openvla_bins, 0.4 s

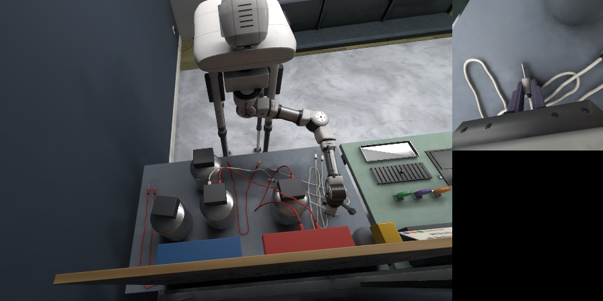R 546 319 1109, 24 59 77, -50 75 -42, 15. Base. Camera 1910, -9 -53 -84

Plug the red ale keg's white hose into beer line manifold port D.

122 90 71 122 134 125 1 128 128 128
